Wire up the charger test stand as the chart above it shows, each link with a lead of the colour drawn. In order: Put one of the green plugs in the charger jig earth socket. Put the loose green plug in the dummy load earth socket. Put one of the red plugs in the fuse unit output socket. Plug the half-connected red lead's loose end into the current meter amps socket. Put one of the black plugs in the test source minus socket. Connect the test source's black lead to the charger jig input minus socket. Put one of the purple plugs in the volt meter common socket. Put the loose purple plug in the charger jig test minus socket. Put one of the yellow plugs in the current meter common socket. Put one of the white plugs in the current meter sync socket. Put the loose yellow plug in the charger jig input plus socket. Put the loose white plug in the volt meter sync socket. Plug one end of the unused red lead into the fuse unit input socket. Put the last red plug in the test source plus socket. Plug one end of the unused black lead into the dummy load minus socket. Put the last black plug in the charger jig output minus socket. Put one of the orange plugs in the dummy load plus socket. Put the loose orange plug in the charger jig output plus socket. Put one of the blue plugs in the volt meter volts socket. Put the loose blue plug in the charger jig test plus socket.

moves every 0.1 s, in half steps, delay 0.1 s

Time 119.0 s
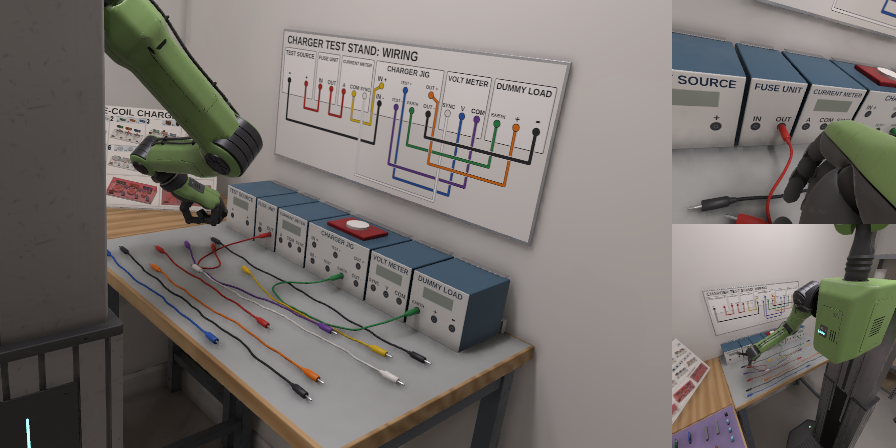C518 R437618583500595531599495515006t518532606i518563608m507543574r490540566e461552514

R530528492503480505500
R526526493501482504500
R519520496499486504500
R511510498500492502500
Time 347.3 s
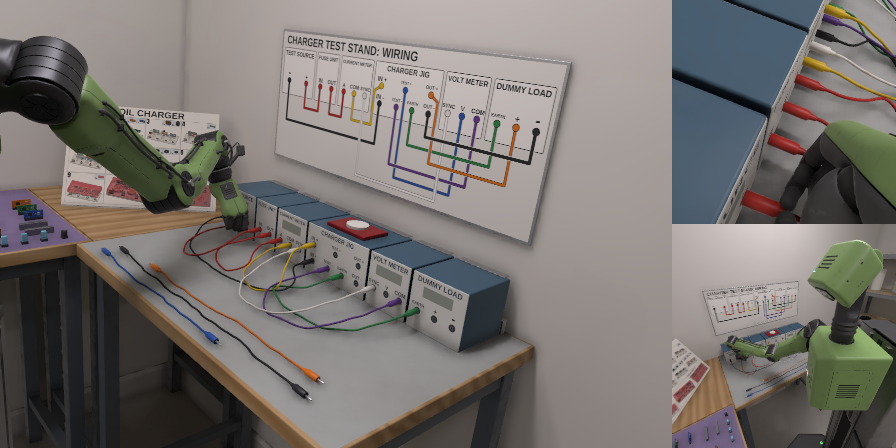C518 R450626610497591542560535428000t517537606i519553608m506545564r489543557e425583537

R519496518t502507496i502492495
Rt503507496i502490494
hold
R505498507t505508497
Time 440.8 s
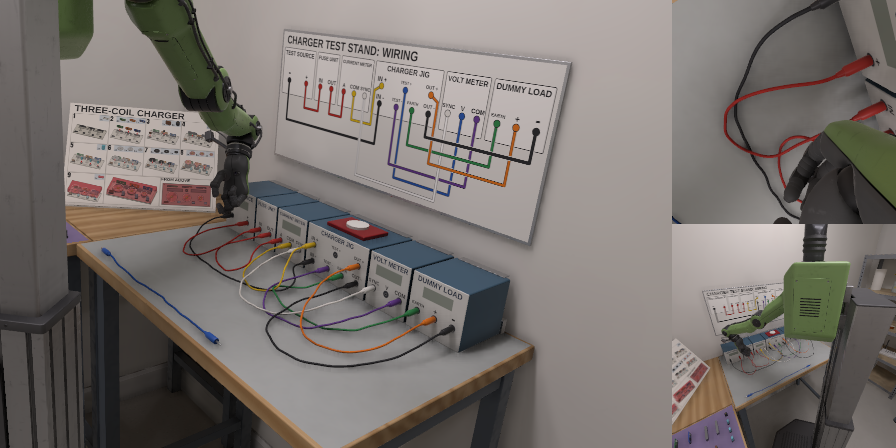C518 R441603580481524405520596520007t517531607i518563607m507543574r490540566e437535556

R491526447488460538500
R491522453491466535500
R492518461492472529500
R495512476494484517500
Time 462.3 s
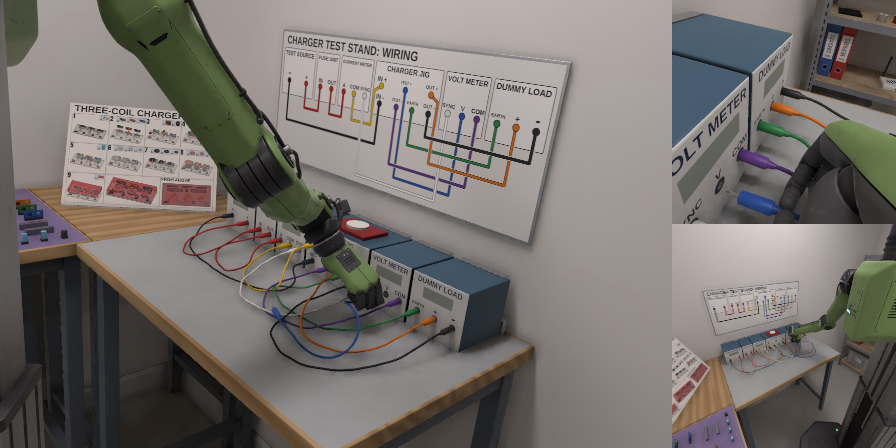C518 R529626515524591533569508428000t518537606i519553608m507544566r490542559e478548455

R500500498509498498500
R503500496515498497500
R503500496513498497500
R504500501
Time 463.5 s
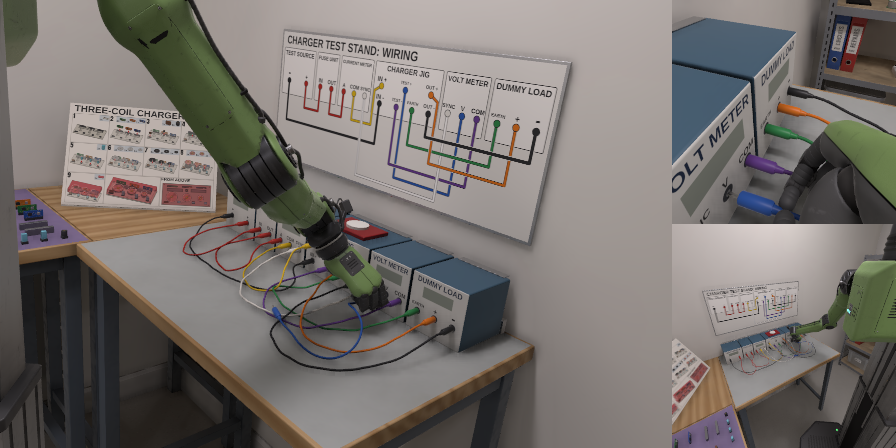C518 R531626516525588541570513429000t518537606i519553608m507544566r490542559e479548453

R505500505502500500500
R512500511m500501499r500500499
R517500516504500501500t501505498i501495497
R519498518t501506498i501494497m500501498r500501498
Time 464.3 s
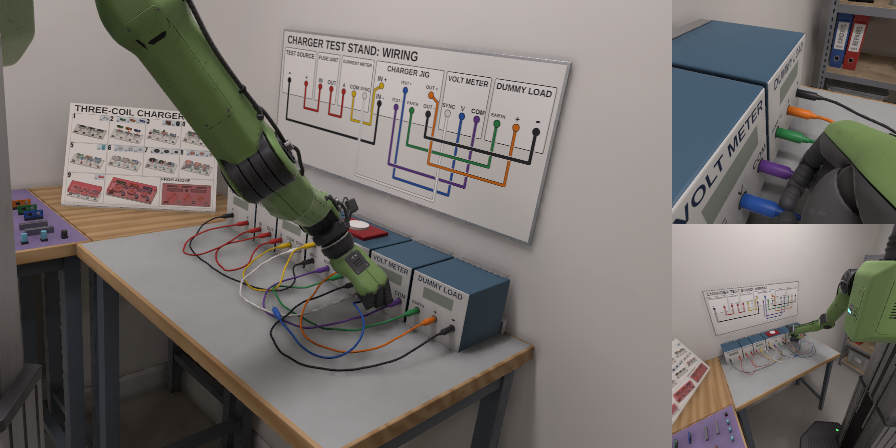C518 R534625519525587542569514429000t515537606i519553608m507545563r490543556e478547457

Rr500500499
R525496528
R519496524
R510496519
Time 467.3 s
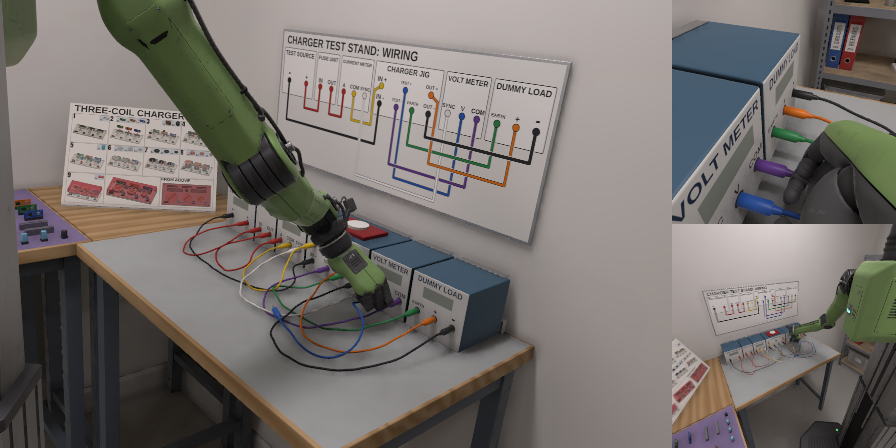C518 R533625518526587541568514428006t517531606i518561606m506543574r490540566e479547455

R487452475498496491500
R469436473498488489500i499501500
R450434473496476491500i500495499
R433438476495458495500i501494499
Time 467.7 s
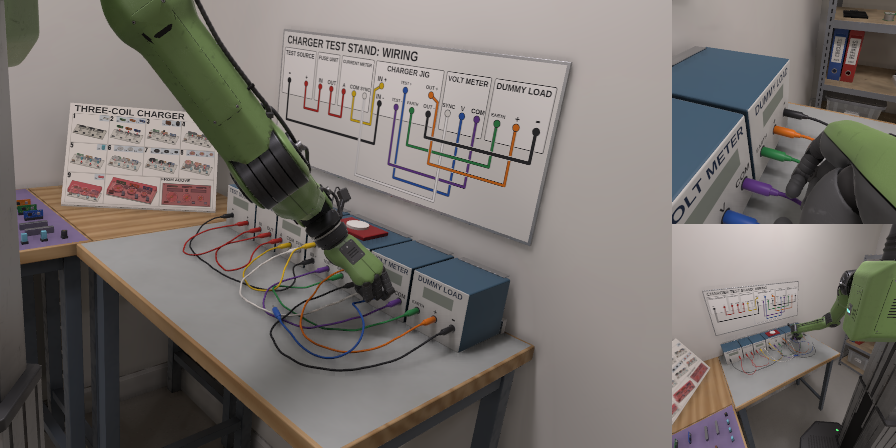C518 R529615513529586542573508432009t517531606i517568609m506544574r490540566e485543441

R425446478492446498500
R423452478490440500500
R427454479488440500500
R431456478486440497500
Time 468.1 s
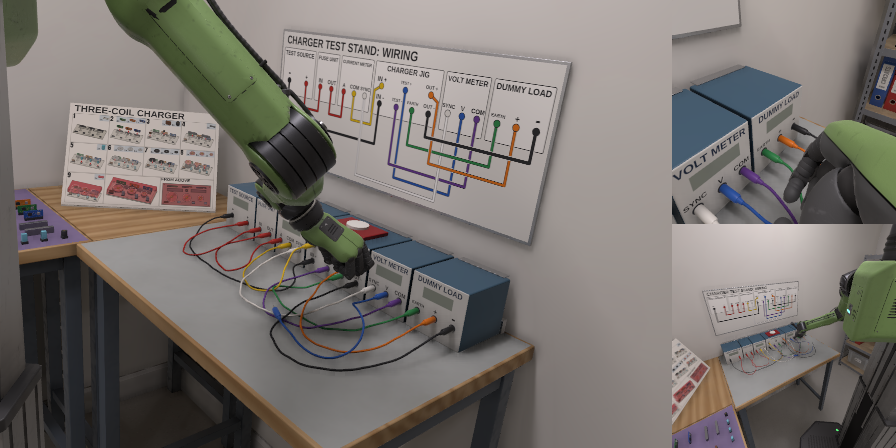C518 R514604509515588545593503463007t517531606i518562608m506544574r490540566e494532428

R435456478482440496500
R437458479481440494500
R441462480479442494500
R443468480477446493500
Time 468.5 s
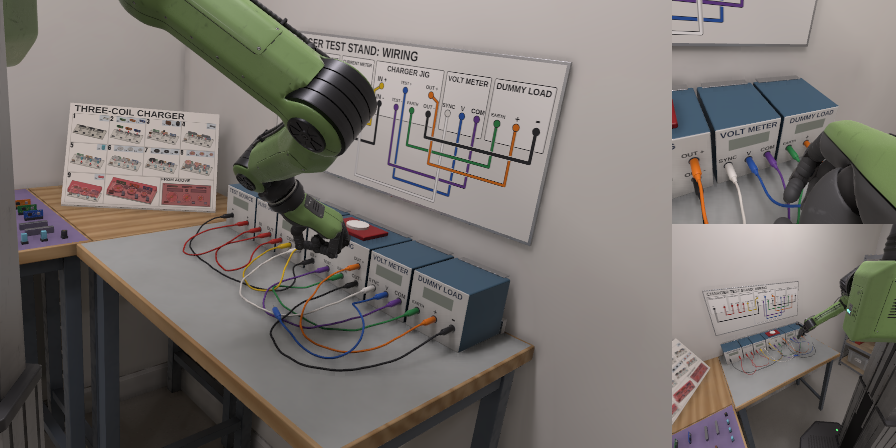C518 R500595504500593537600498505007t517531606i518562608m506544574r490540566e505514427

R449474481477450493500
R454478484479456494500
R466486487485468495500
R483494492492484498500
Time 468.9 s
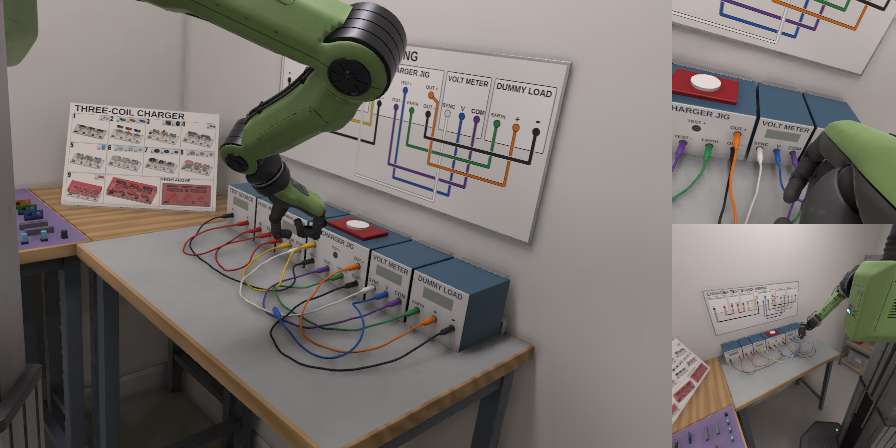C518 R490589500495598521592496538007t517531606i518562608m506544574r490540566e510502434

hold
hold
hold
R498500500
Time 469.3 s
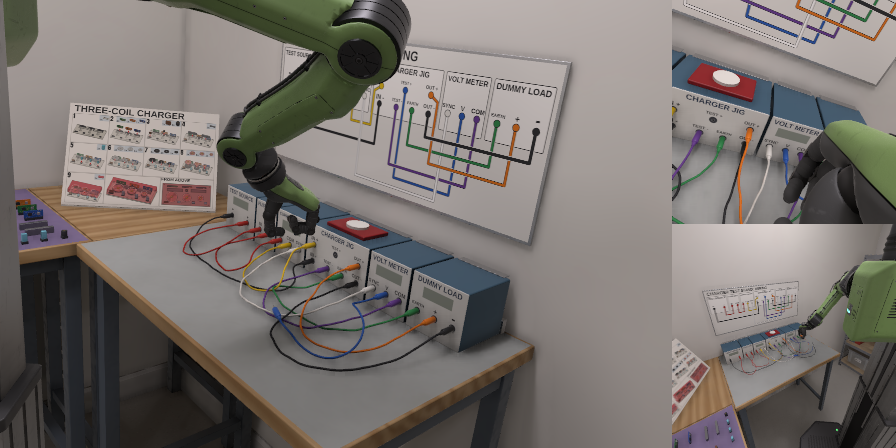C518 R489589499495598519591497542007t517531606i518562608m506544574r490540566e510500436

hold
R500506500e499512496
R500518500e498522498
R500532500e500534500
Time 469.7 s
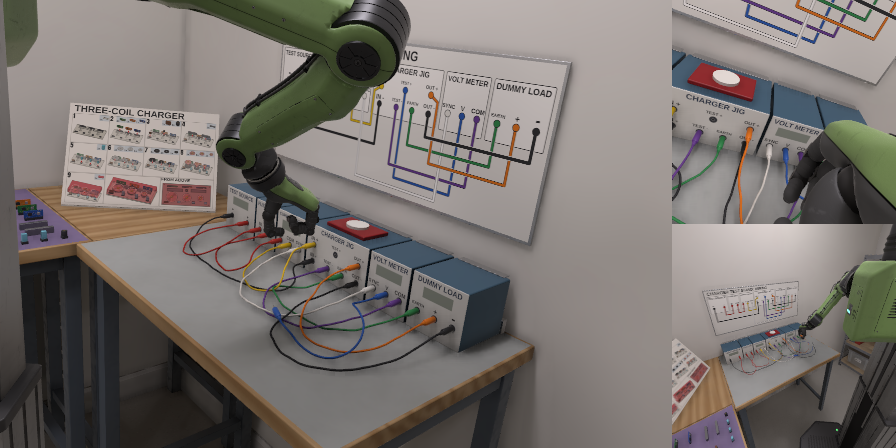C518 R489590499495598519591497542007t517531606i518562608m506544574r490540566e510502435

R500544500e496552491
R500554500e489574473
R498552500e492566480
R498548500e497554493
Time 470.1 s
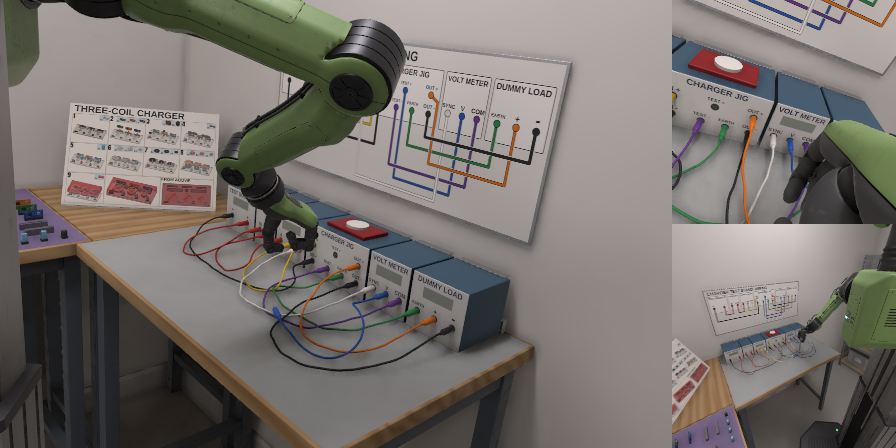C518 R489600499495598519591497542007t517531606i518562608m506544574r490540566e508515431

R500544500e501542504
R500546500e498548498
R500544500e498546498
R498544498e498546498
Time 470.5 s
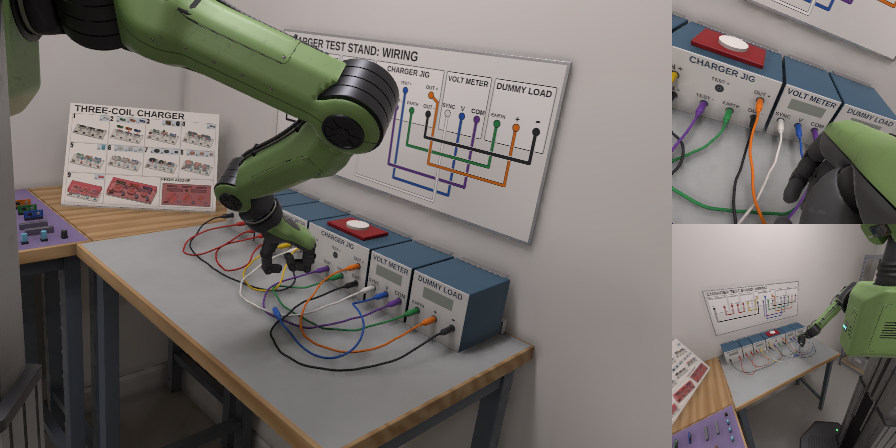C518 R489609499495598519591497542007t517531606i518562608m506544574r490540566e508524431

R500544500e500544502
R500544500e501542504
R500544500e500544502
R498544500e500544500
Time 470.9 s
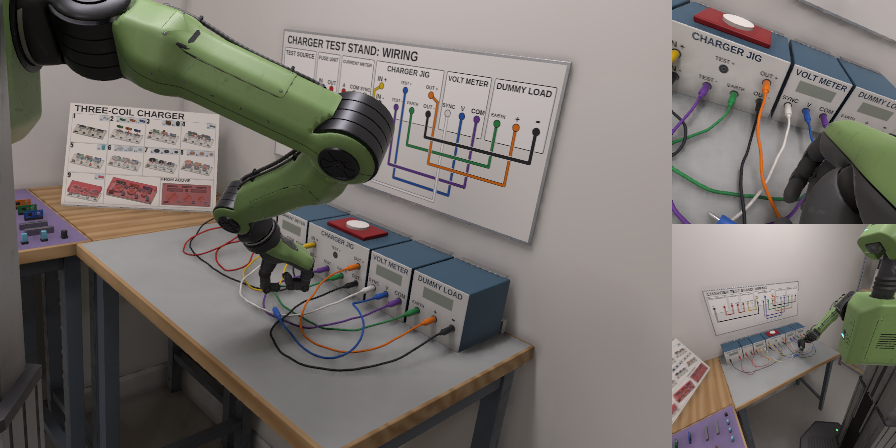C518 R489618499495598519591497542007t517531606i518562608m506544574r490540566e509533432

R498538498e506532511
R498526498e511508527
Re508498522
hold
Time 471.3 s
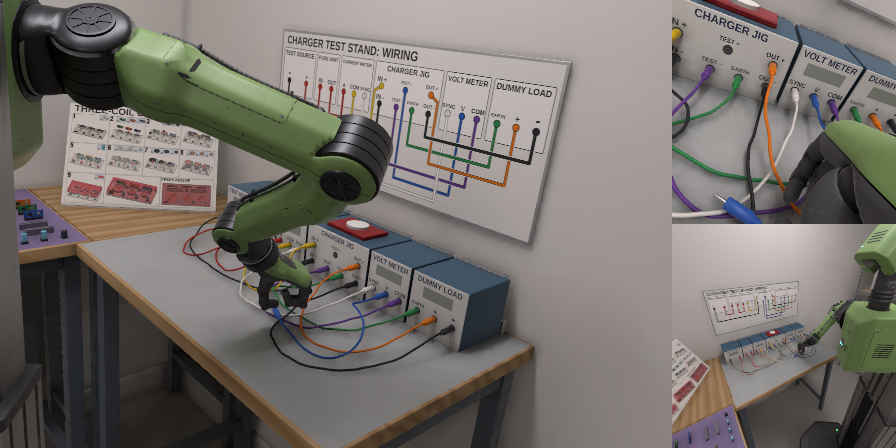C518 R489625499495598519591497542007t517531606i518562608m506544574r490540566e510537435

hold
hold
hold
R505502503499502496500
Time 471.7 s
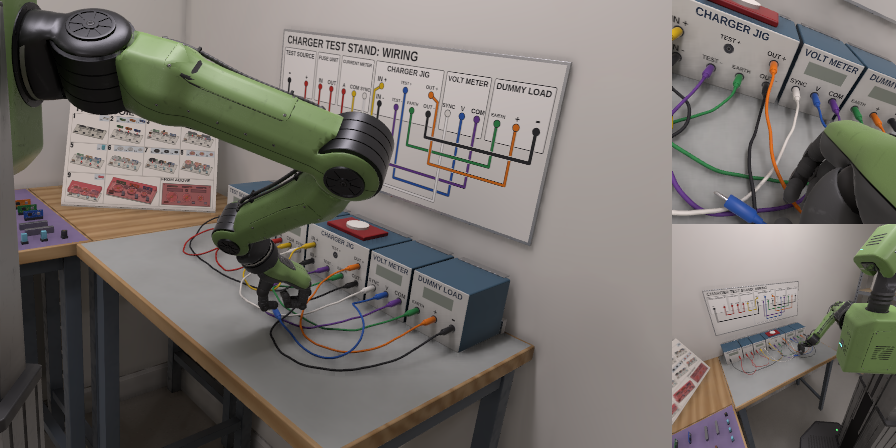C518 R489625499495598519591497542007t517531606i518562608m506544574r490540566e510537435

R509504506499502494500
R511506506497504493500
R509508506495504493500
R507512508493504492500
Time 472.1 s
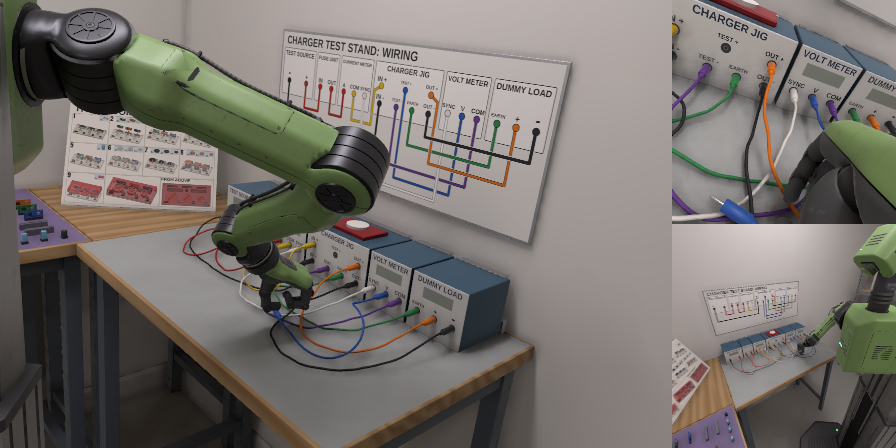C518 R491626500499598518591494540007t517531606i518562608m506544574r490540566e507545429

R502516509493504494500
R496518507493504496500
R492520507492502500500
R491520506494500501500
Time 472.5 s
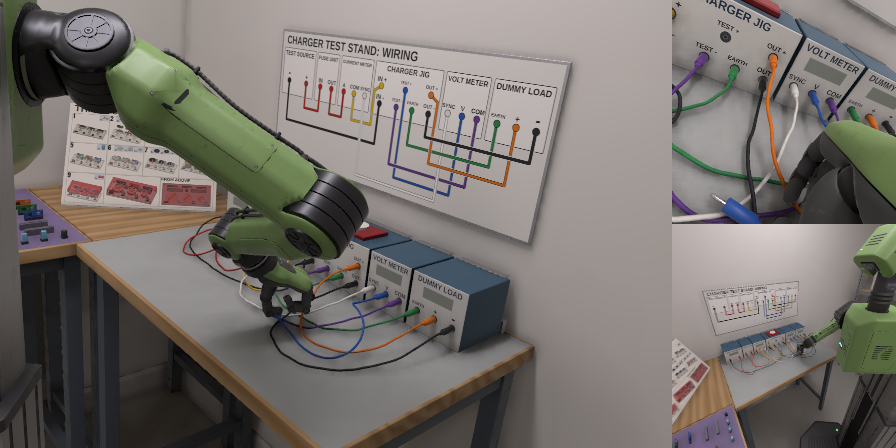C518 R491629501503599512592493538007t517531606i518562608m506544574r490540566e500558424

R493522505495500503500
R495520503
R495518503497500504500
hold
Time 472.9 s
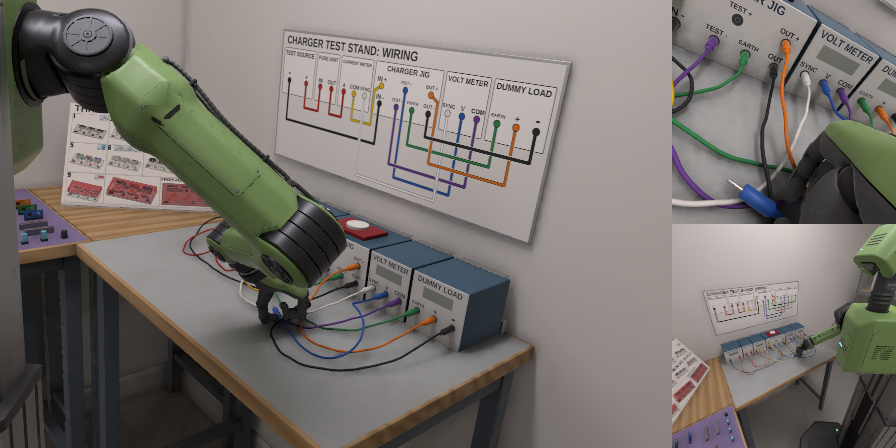C518 R490634502501600509592496538007t517531606i518562608m506544574r490540566e495564423

R498504500
hold
R500502500
Rt500501501i500496500
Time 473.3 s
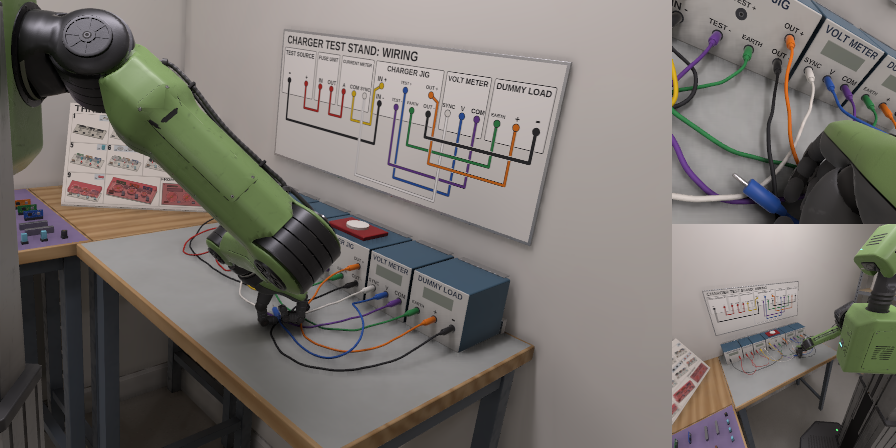C518 R489634502500600509592496538006t517532605i518563608m506544574r490540566e495565423

Rt500502501i500495500
hold
Rt501503500i501495500
Ri501495500
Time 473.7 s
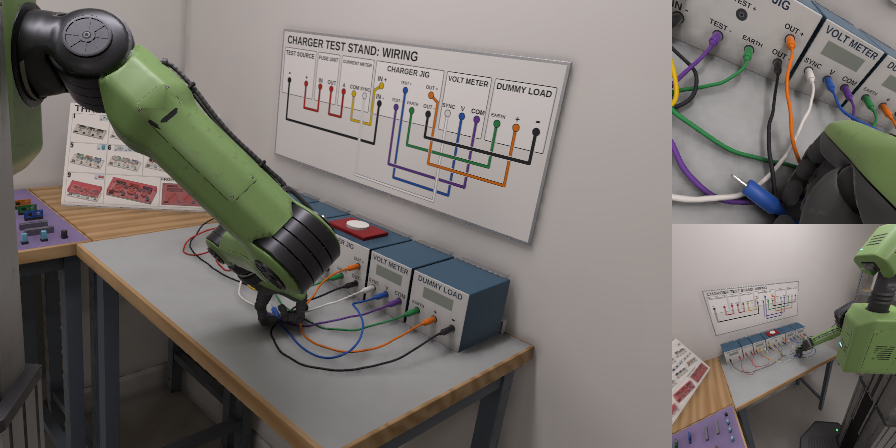C518 R489634502500600509592496538003t517534606i518559608m506544574r490540566e495565423

Rt501503500i501495500
Rt500503501i499500500
Ri500501500
Rt500503501i500501500
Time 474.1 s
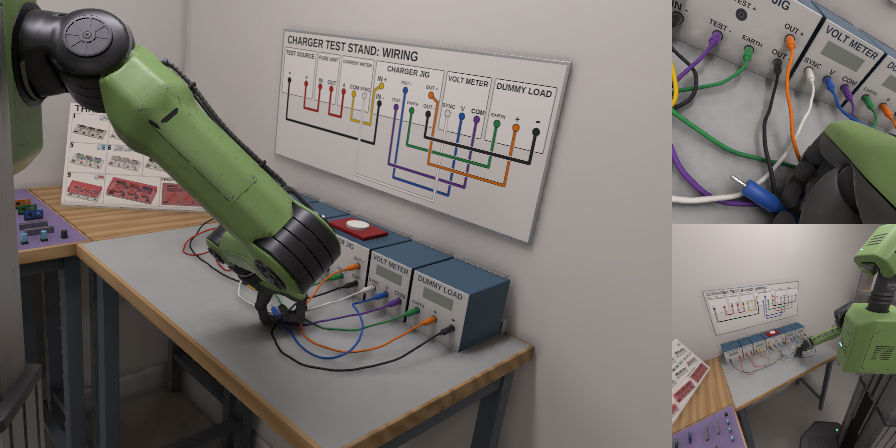C518 R489634502500600509592496538000t517537606i518558608m506544574r490540566e495565423

Rt500503500
hold
Rt500503500
Rt500503500
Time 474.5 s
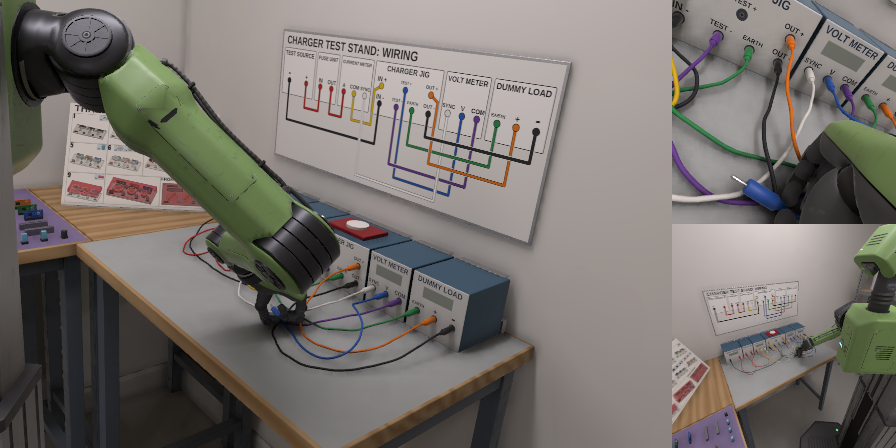C518 R489634502500600509592496538000t517539606i519558608m506544574r490540566e495565423

hold
Rt501501499i500497499r500500499
Rt501503497i501494497m500500497r500500497
R502500500t501506496i501492496
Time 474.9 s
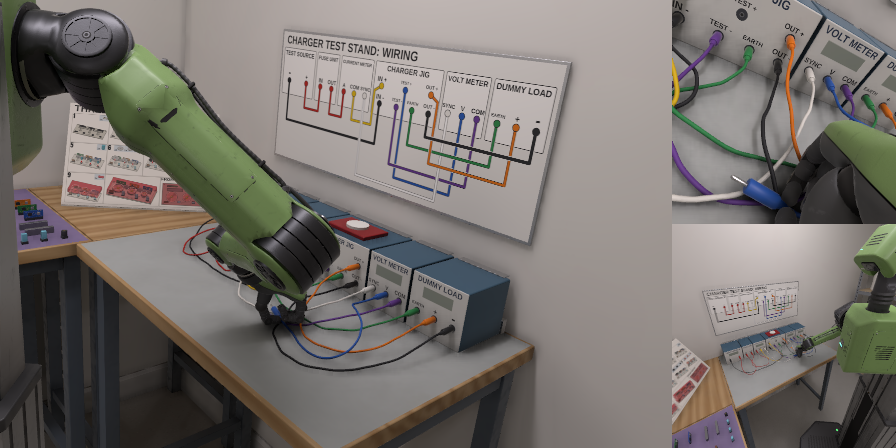C518 R489634502500600509592496538000t517540605i519557607m506544574r490540565e495565423

R502484498501500496500m500500497r500500497
R502464498503500495500m500500497r500500497
R500448500504500491500m500500497r500500497
R498442500506500491500m500500497r500500497
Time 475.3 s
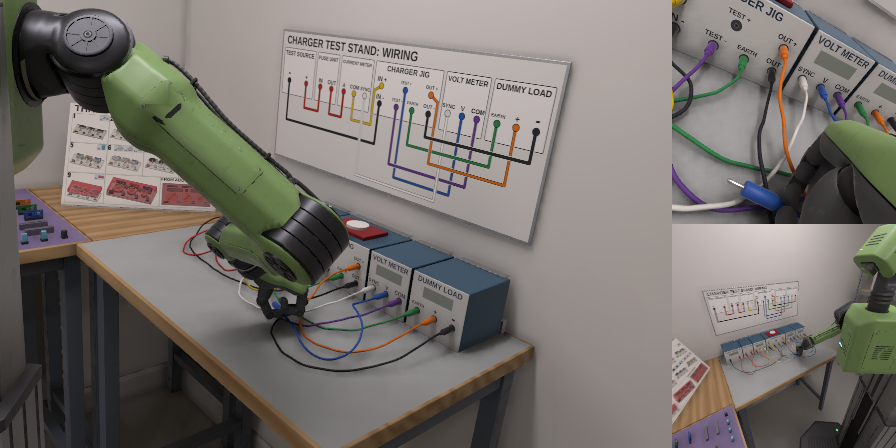C518 R490628502504599510592492538000t518540605i519555607m506544569r490540561e499560425

R498460500i501494497m500500497r500500497
Rm500500497
Rm500500497r500501498
Rt501506497m500500497r500501498
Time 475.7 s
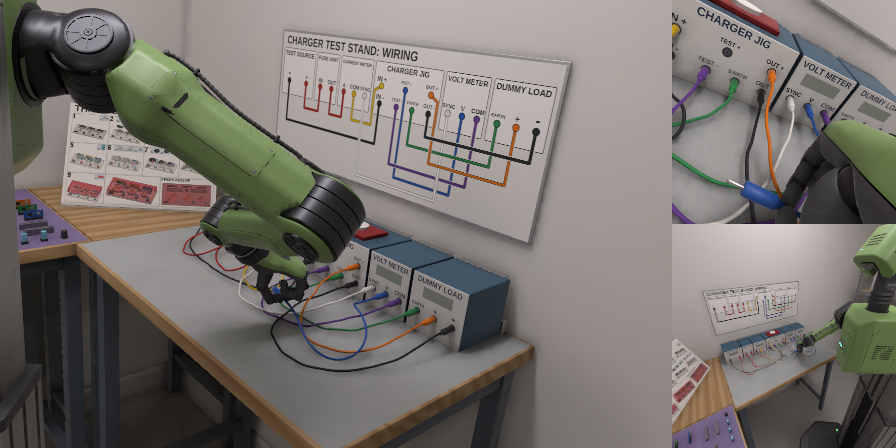C518 R489623502506599512592489538000t518540605i519555607m507544565r490541557e502556427

hold
R500490500m500501498r500501499e500492500
R500472500e500476500
R500456500r500502499e500458500
R500450500e502452502
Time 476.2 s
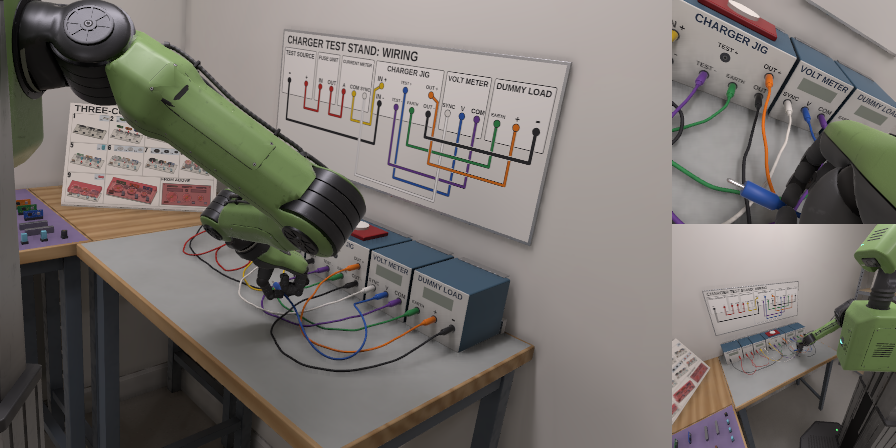C518 R489618502506599512592489538000t518540605i519555607m507545563r490542556e501551426

R500454500e502454500
R500466500e502466500
R500484500
R500496500
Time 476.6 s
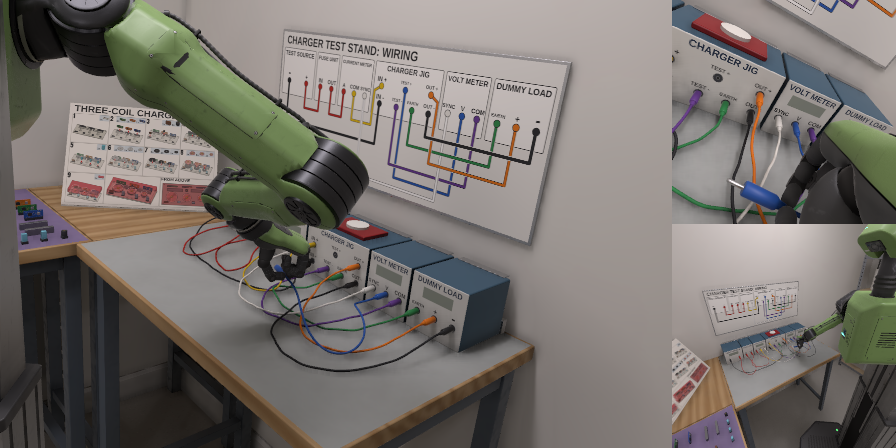C518 R489611502506599512592490538000t518540605i519555607m507545563r490543556e501544426

hold
hold
hold
hold
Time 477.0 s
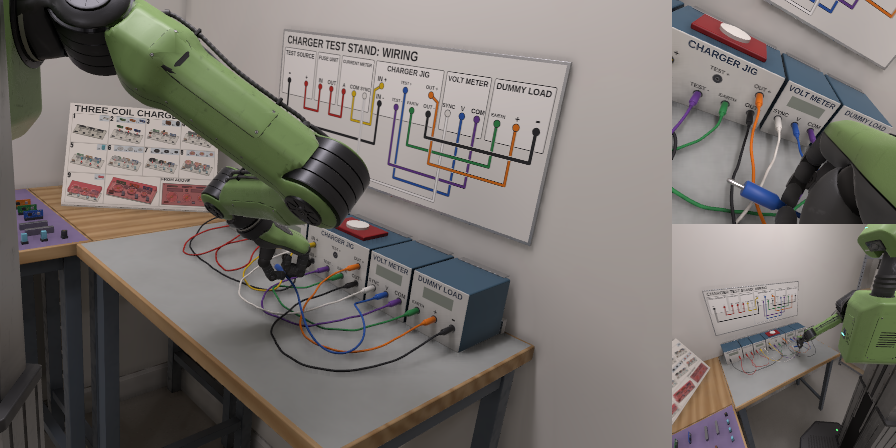C518 R489612502506599512592489538000t518540605i519555607m507545563r490543556e502544426

R506502509504510501500
R512504519510524502500
R516508530515536505500
R519510537517544508500
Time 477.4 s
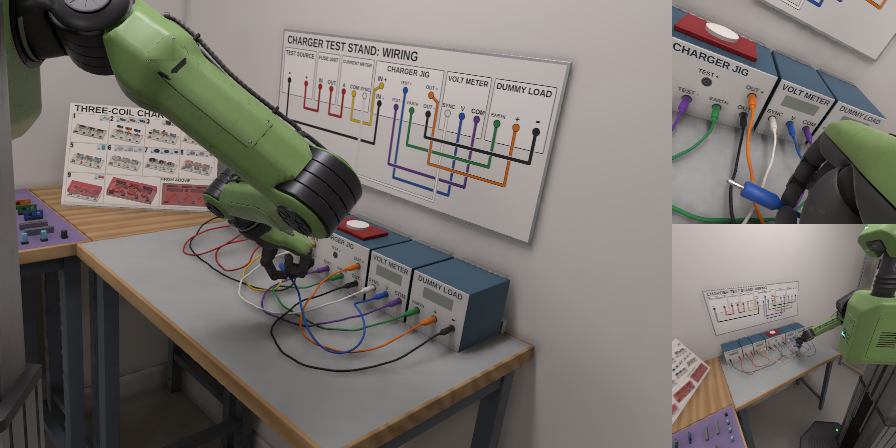C518 R491612505506598517597490524000t518540605i519555607m507545563r490543556e498550427

R519514545519550508500
R520516551518552510500
R520516559516552510500
R520514563516552511500
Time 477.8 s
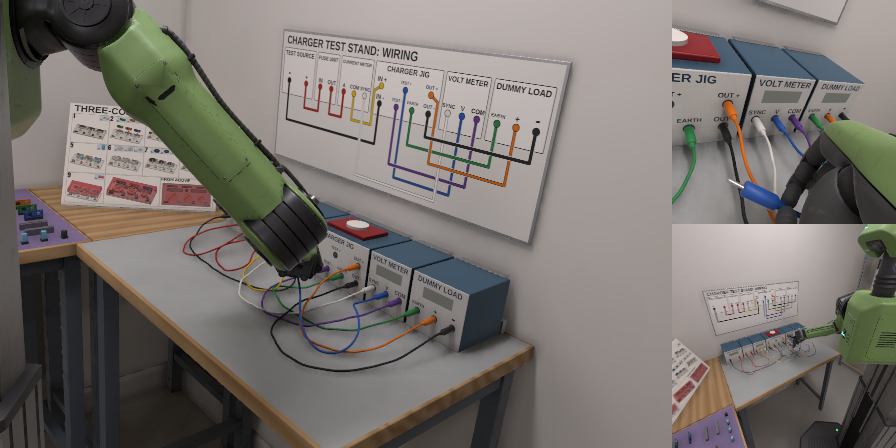C518 R496616516507596527599496487000t518540605i519555607m507545563r490543556e488565435

R518510569514554511500
R516504571512554511500
R512496572506554511500
R506490569499552514500
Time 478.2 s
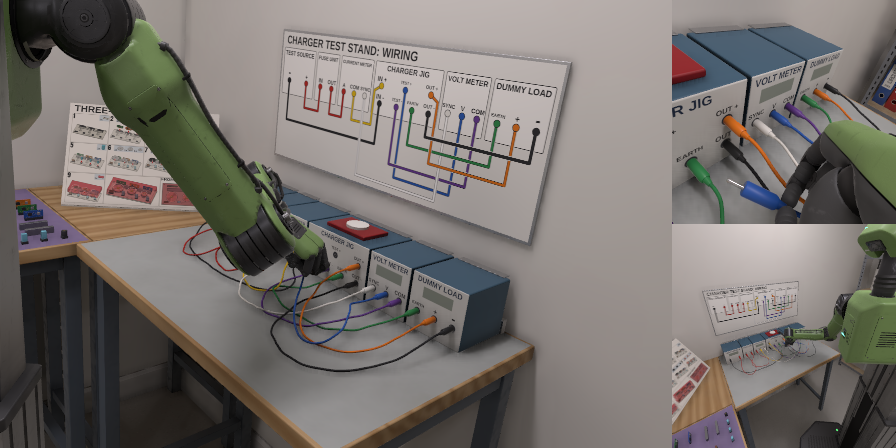C518 R499617530510595531587507451000t518540605i519555607m507545563r490543556e477573455

R505494564490548516500
R507502555484540517500
R508508540480532518500
R509508526480524516500
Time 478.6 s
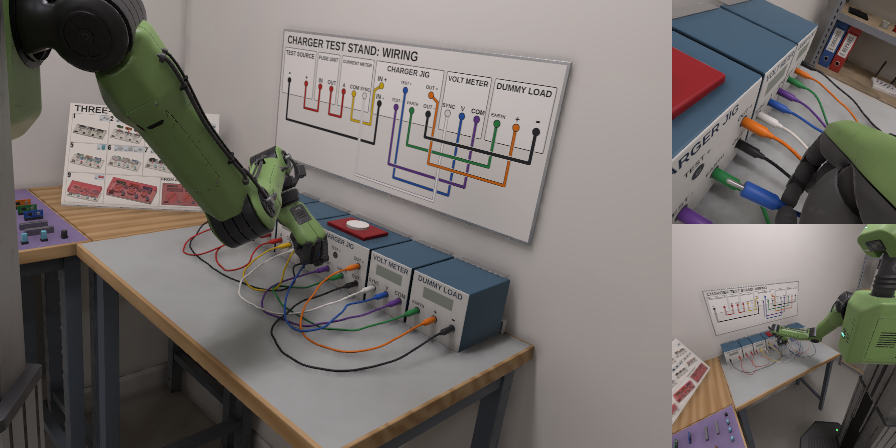C518 R500617542506598519567510427000t518540605i519555607m507545563r490543556e469570478

R507508516483518515500
R508506510485514513500
R505502507488510510500
R503500505492506509500
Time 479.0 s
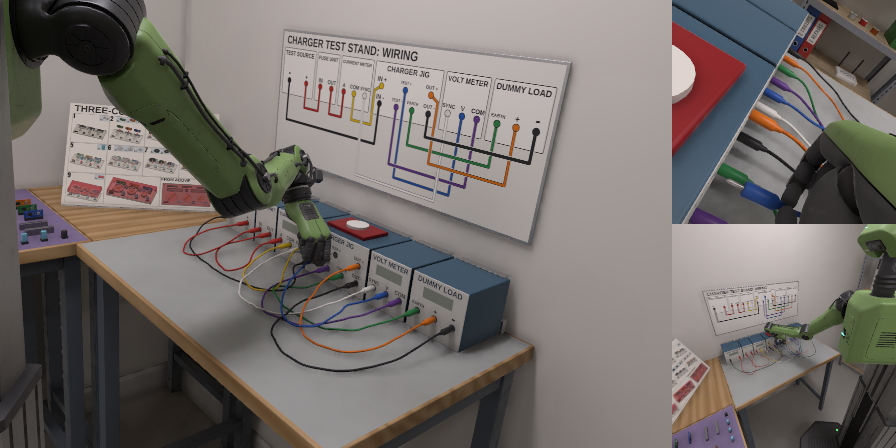C518 R501619544497600507558508419000t518540605i519555607m507545563r490543556e467563490

hold
hold
R500498498500500500500
hold
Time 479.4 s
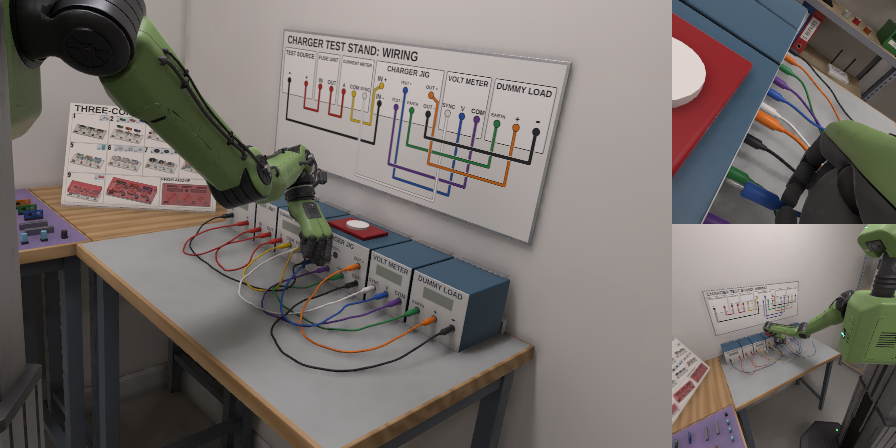C518 R501619544495600505557507418000t518540605i519555607m507545563r490543556e467562492

R500500500500502500500
R500500500497504504500
R502500500492506507500
R502498498492508507500
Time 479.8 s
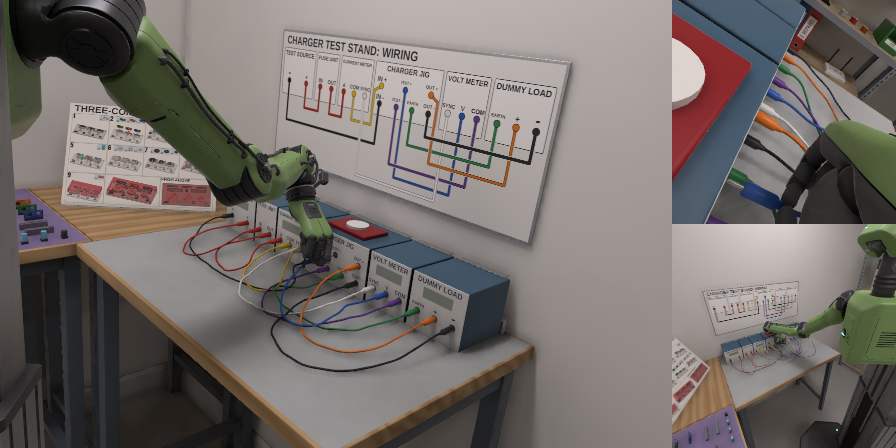C518 R501619544493600503555506417000t518540605i519555607m507545563r490543556e466560495

R500498498493508505500
hold
hold
hold
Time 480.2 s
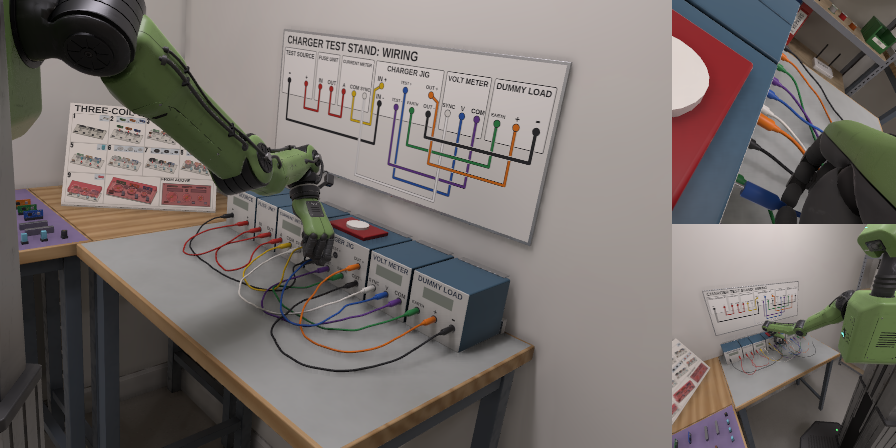C518 R501618544491600501552505415000t518540605i519555607m507545563r490543556e466557497

R502498502500500502500
R505498505499500504500
R507498508
R507500508502500502500
R507500506
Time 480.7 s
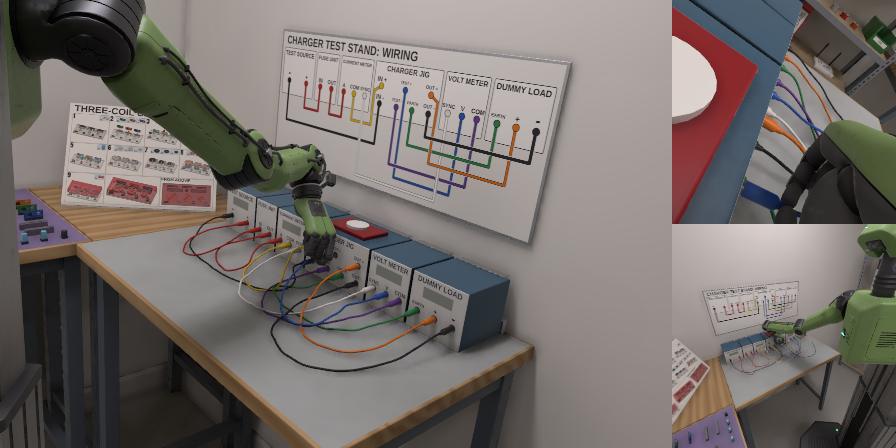C518 R502618545489599500552506415000t518540605i519555607m507545563r490543556e466555499

R507498506502500500500
hold
hold
hold
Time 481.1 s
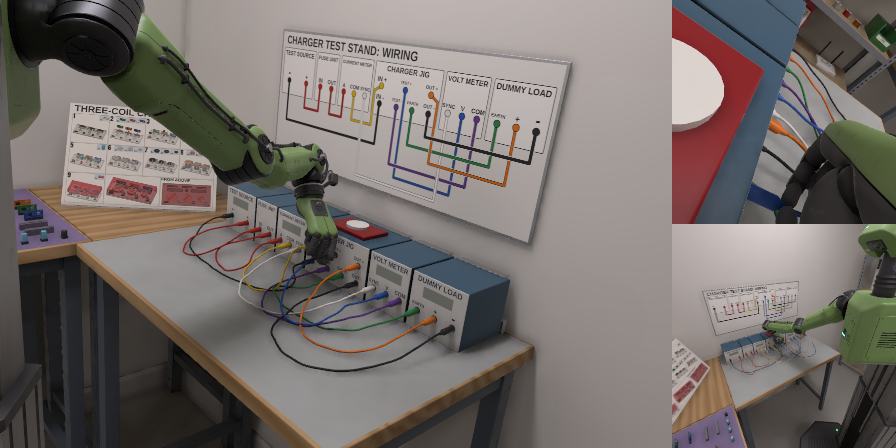C518 R503618545488599501551507415000t517540605i519556607m507545563r490543556e466554500

R498502500
R493500494498498498500
R491500492504494491500
R493500492509492486500
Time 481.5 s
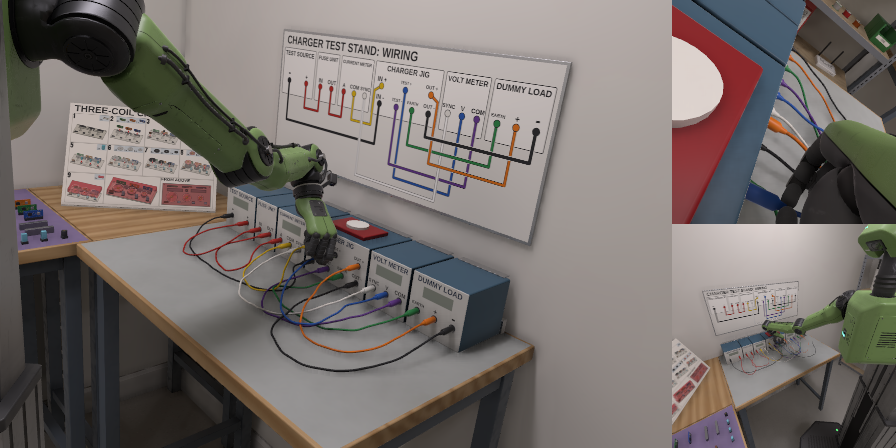C518 R502618545490599501552506415000t517540605i519555607m507545563r490543556e466557497

R495500495508494489500
R500498500
R505500505
R509500508
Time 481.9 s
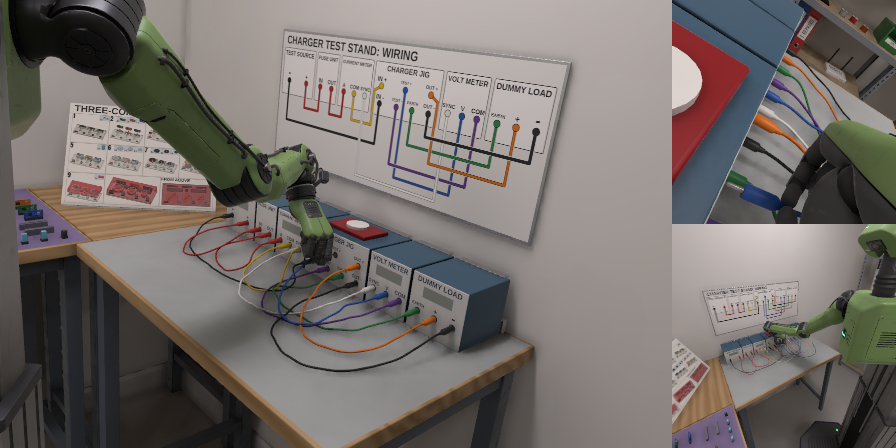C518 R502618544496600506556507417000t517540605i519555607m507545563r490543556e467561493

R507500508502500502500
R505500505
hold
hold
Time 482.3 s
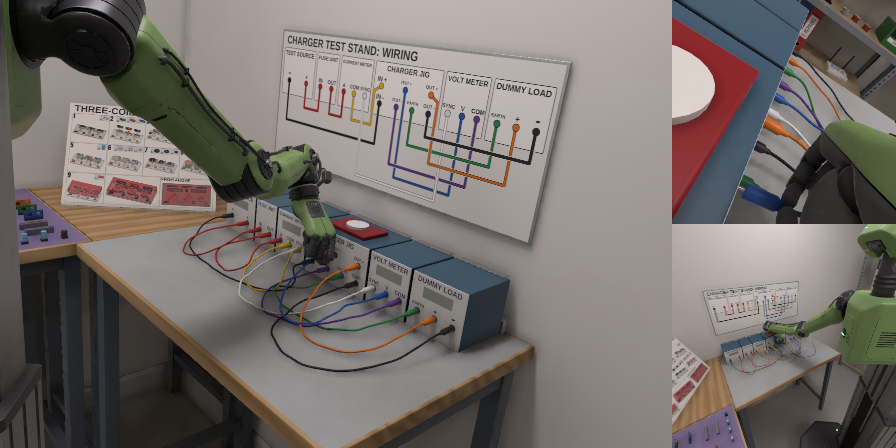C518 R503618545495600506556508417000t517540605i519555607m507545563r490543556e467559494

R498500498498500500500
R493500492
R493500492496504501500
R493498494495506503500
